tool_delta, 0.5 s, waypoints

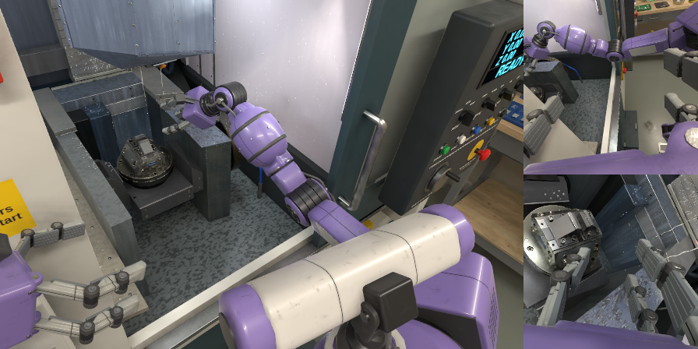R -228 627 931, -73 58 36, 9 -44 89, 58. L -174 419 295, 63 36 69, 75 -4 -67, 128. Camera 692, 5 66 75, 100 -7 0

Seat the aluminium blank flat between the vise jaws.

R456562495497481512500 L500500500
